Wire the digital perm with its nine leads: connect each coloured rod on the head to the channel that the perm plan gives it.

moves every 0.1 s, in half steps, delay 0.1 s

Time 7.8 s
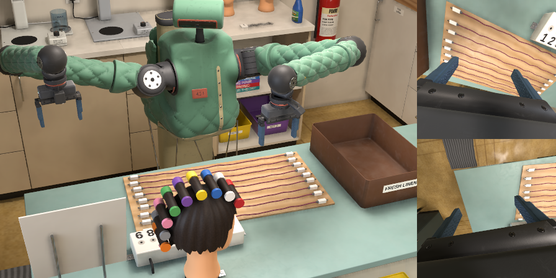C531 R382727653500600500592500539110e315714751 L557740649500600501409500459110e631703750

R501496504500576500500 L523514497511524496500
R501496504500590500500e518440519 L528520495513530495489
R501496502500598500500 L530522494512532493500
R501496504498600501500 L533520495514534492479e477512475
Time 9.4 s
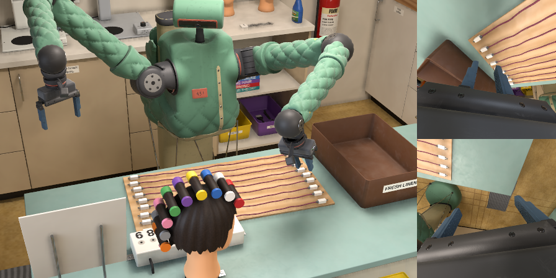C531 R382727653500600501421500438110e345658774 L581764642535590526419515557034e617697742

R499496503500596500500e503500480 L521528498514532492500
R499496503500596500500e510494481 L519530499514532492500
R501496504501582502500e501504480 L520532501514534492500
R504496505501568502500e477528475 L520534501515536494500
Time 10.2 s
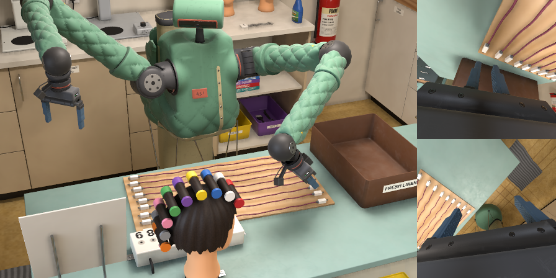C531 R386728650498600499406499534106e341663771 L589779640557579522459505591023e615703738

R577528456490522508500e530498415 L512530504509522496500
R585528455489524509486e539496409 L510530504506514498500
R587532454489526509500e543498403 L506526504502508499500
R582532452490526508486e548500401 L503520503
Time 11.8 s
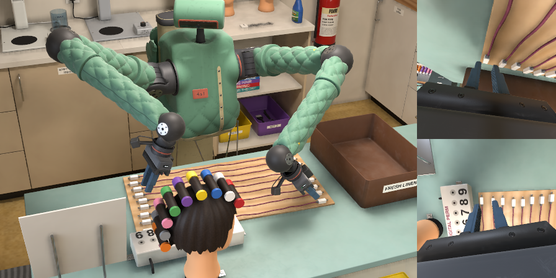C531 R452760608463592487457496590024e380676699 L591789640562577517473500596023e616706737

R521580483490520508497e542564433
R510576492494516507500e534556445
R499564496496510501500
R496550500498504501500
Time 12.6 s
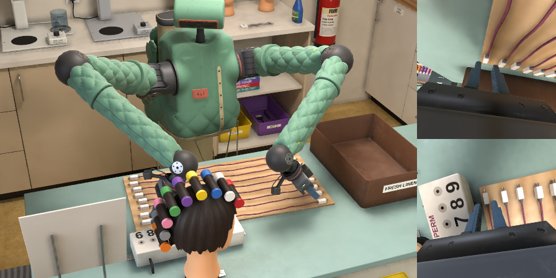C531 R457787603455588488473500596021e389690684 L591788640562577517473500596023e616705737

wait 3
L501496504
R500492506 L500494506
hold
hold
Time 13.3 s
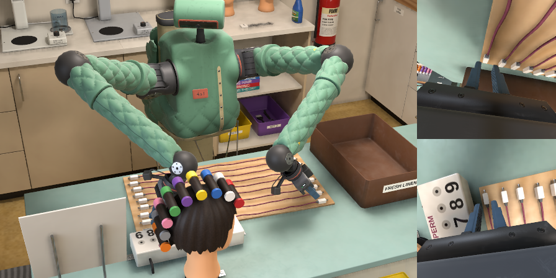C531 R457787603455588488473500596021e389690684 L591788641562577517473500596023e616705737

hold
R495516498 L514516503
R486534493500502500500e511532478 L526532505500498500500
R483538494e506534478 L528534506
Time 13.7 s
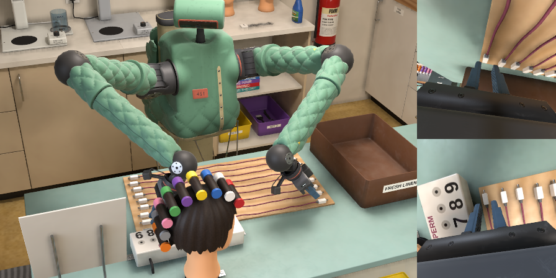C531 R456789603455588488473500596021e389691684 L592789641562577517473500596023e617706737

R483532496e506528483 L525526507
R487520501 L519516510
R493510503 L512510508
R496502501 L506504504
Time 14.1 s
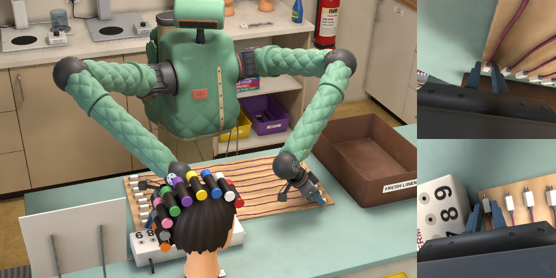C531 R453797602455588488474499597021e387695682 L597796642562577518472500596023e620710738

L503502503
hold
R501500502498500501479 L503502503500500500477
hold
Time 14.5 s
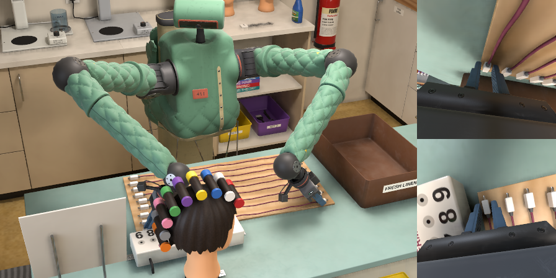C531 R452797602455588488474500597021e387695682 L598797642562577518473500596023e621710738

hold
hold
hold
hold
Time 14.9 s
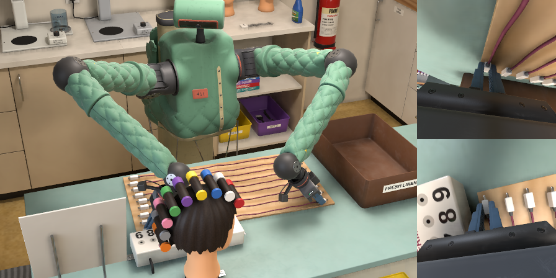C531 R452797602455588488474500597012e387695682 L598797642562577518472500596012e621710738

R504484505 L491484499
R510466509 L479466496
R513444521500498500500 L458444491e461486479
R511430532500492500500 L439432488e448482473
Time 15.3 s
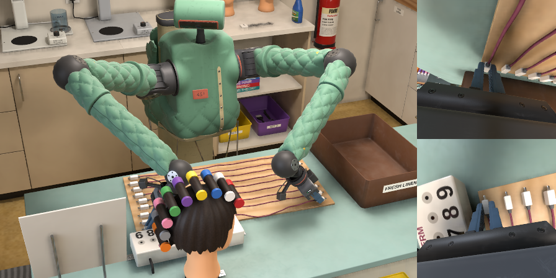C531 R453795602455588488474500597012e387694683 L596794641562577518473500596012e619709737

R505430543500482500500 L422436484e436492463
R503434551500472500500 L409452478e426504456
R503434544502468499500 L403472474497498503500e427516454
R505430535502468499500 L403484472494496507500e433524456
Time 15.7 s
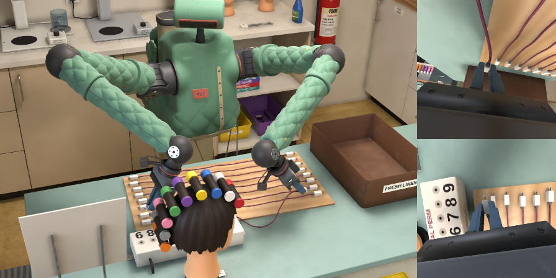C531 R455779612457588480459501591012e381687690 L576781636561577518472500596012e608703733

R509426529500466500500 L403490472487492516500e446526463
R509424522501468502500 L405488473479488523500e461524473
R507420517501468502500 L403484474476486527500e469526476
R506424510500468500500 L406486475476486527500e469526476
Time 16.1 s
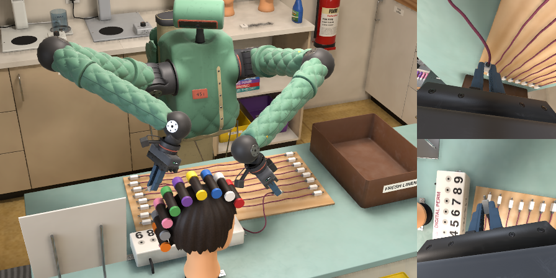C531 R456763617463588471437499578012e373683698 L555779630550586513465507593012e598705727

R507424506499466498500 L403486474477488529500e469524478
R506426504500468500500 L403486474477488529500e471526477
R506424504498468501500 L406486475476486527500e471526477
R510422503498466501500 L405488473476486527500e469526478
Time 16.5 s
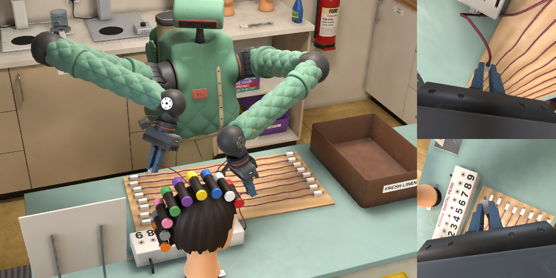C531 R457748617472589463420500560012e366682704 L533776624531595501454514588012e593707725

R511424500500468500500 L408488475477486529500e470526480
R514424497500468500500 L406486475477486529500e470526480
R517428495500466500500 L409486476476486527500e473526481
R522430491500466500500 L407486477476486527500e471524482
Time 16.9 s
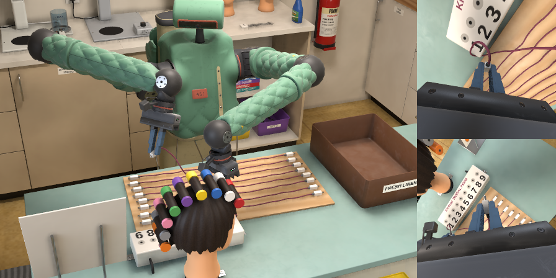C531 R459732617482588457408500538012e363681708 L513774618512599488442517579012e589710722

R531434485500466500500 L404488476477486529500e469526482
R537442481499468498500 L406488475477486529500e469528482
R543452474499468498500 L406488475474486528500e467526481
R548460470498468501500 L406488475474486528500e465526482
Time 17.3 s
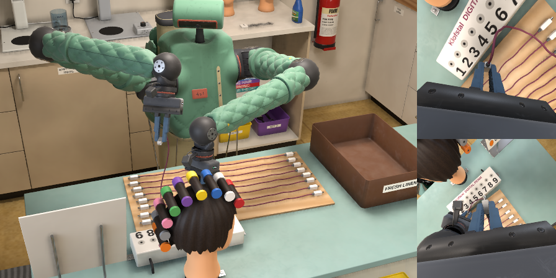C531 R466719612494589454401500514012e364679708 L492772612494596472430516569012e584712720

R550474469498468501500 L411490471476486527500e460528482
R552482468499468498500 L415490465476488527500e454532477
R547490468499472498500 L423492460477488524500e455534479
R546494469500474500500 L430494455477488524500e452536478
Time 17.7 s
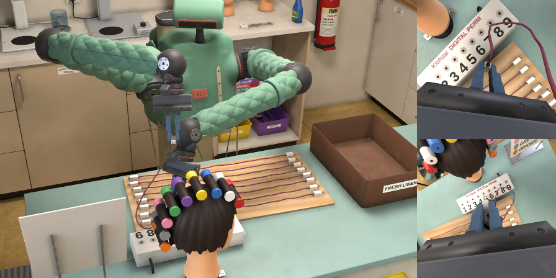C531 R477714605504589454400500491012e370679704 L473770605480587455421512560012e578715717

R542494470498474501500 L441498450479488523500e451540479
R538496472499476498500 L451496448480488521500e451542481
R536500471499482498500 L458498450481490518500e452542483
R533500469499486498500 L465500451483492517500e452542483
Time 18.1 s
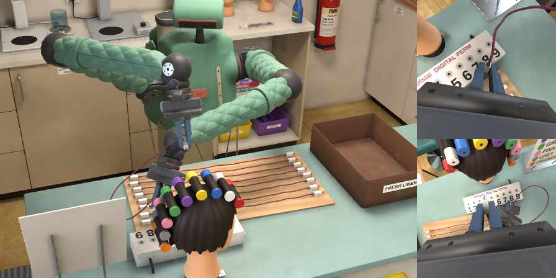C531 R485714597513589456404500473012e377680698 L460770594471576442414506551012e569719714

R531504470498492501500 L475500454485492517500
R529506469 L478500457486492514500
R525508471 L482500460489494511500
R517508474 L486500465491496506500
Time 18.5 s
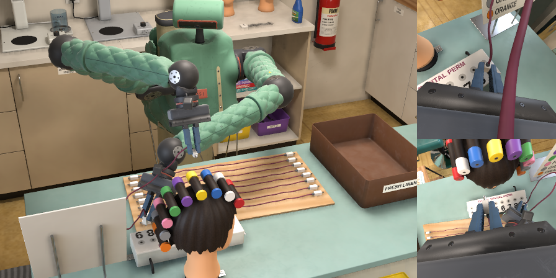C531 R491716590514589456405500468012e384680694 L454771583466567434411500546012e562725712

R511506480e527520472 L487498473
R506504487e520520475 L491498482
R503500497 L495498493
hold
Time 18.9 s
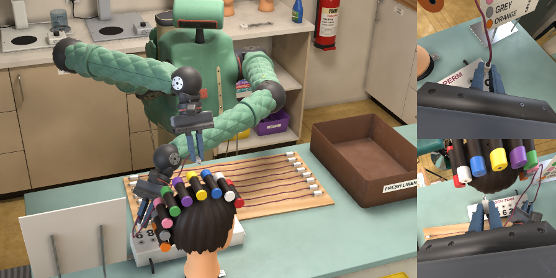C531 R493718585515588456405500468012e388681691 L450772577466564432410500545012e555729710

L503494503
L503494503
hold
R502498499 L501500504
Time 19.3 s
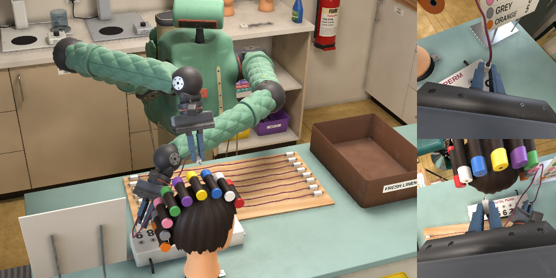C531 R494718585515588455405500468012e388681691 L451771577466564431410500544012e554729710

R506498487 L501510502
R511498474 L501522502
R513498467 L501528504
R513498469 L501528504e483532496
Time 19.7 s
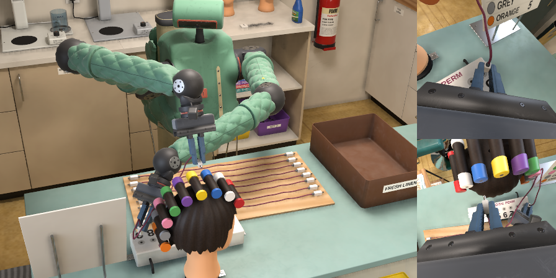C531 R495719581515589456405500468012e391681689 L451775577466564431410500544012e554731710

R511496474 L500524504e481532495
R507494480 L498518505e481534495
R507494484 L500514506e483532494
R507496491 L501510504e481530495
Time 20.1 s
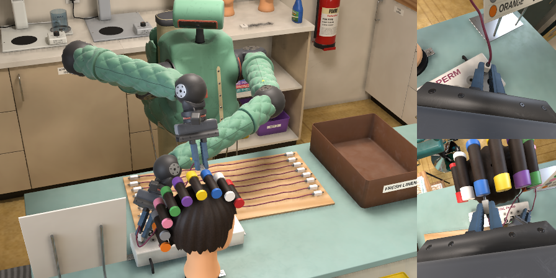C531 R497719575515589456405500468012e396682687 L451781577466564431410500544012e554733709

R503498492 L501510502e479526496
R502498495 Le481528495
hold
hold
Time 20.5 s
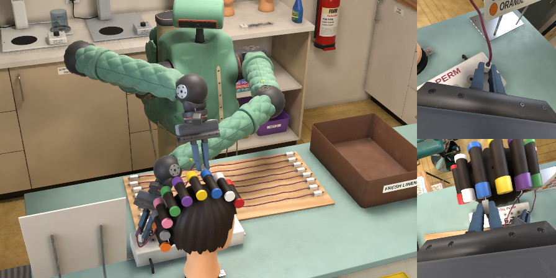C531 R497719574515589456405500468012e398682686 L451782577466564431410500544012e554734709

R504498490 L501510502
R506498483 L501518502
R507498484 L501518502
hold
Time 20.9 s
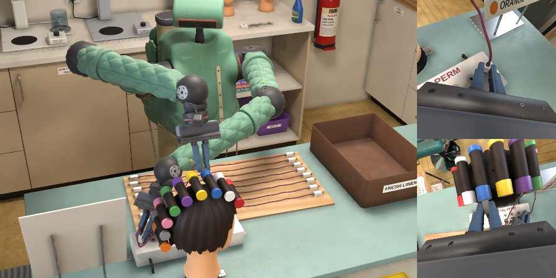C531 R498719573514589457405500468012e400683685 L451783577466563431410500544012e554735709

hold
R501498497 L499500503
R500498504 L499494503
R498498505 L499492503
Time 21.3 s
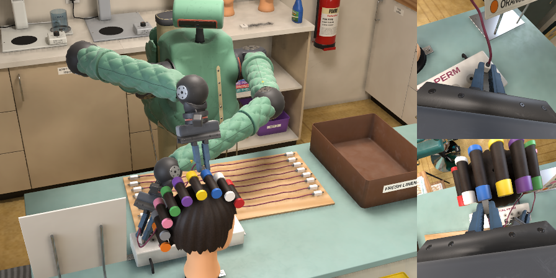C531 R498719573514589457405500468012e400683685 L451783577466564431410500544012e554735709

hold
L501492504498500501500
hold
R500498504500500500511 L501492504498500501511
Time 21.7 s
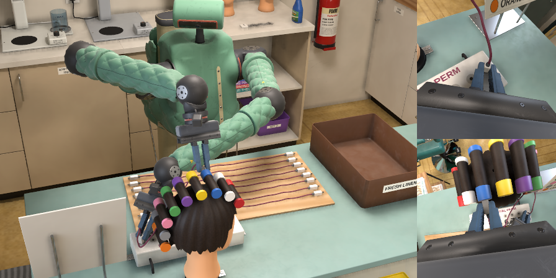C531 R498719573515588456405500468012e398682686 L451783577466565432411500545012e554735709

hold
hold
hold
R502492506 L502494506
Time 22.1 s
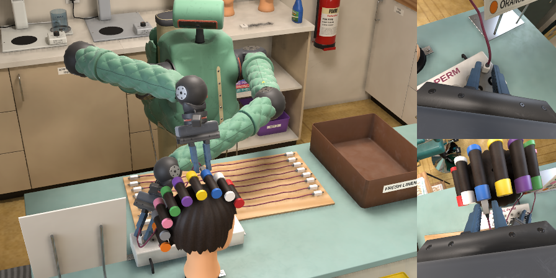C531 R497719573515588456405500468023e398682686 L451782577466564431411500545023e555735709

R500482511 L510484520e499500498
R496468521 L517474536502500499500
R485458538e488502503 L526470554507504491500
R474456554500502500500e472502511 L531474567514510481500
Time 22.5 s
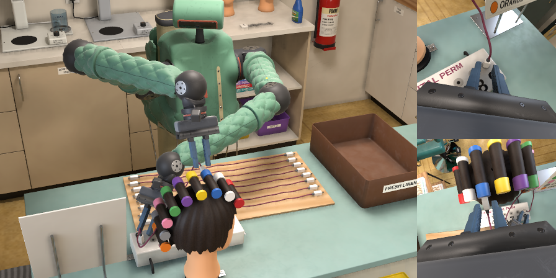C531 R496715575515588456405500468023e397681687 L453780581466565432411500545023e559730710

R461472563500510500500e460498518 L536482574521514477500
R455488570498518501500e454494525 L536492578524514473500
R451500571498526501500e457494526 L540494577524514473500
R449502572498530501500e460492529 L547494574524514473500
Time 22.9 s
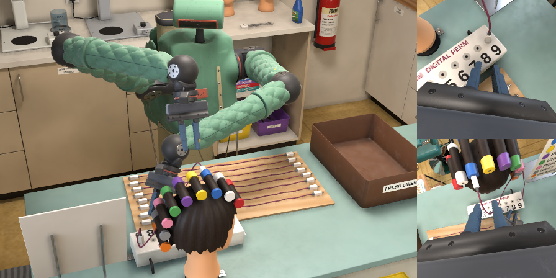C531 R488711589511588453403499477023e386678694 L461777597473579445416509554023e568722713

R449502572499532503500e464492528 L556494570526516472500
R451500571499532503500e467494526 L560496564526516472500
R451502571499534503500e469496525 L566496557526514472500
R449506572499534503500 L571498549526514472500
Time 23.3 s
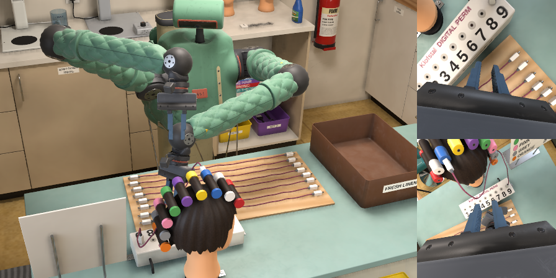C531 R477712604498587450400499501023e375675703 L473776611486591462425515565023e575715716

R449510572499532503500 L575498543525514471500e503498501
R451516571501532502500 L576500538523514471500e501496502
R452524567500532500500 L579498535524514473500e497498499
R453534566499534503500 L584500533526514472500e497502499
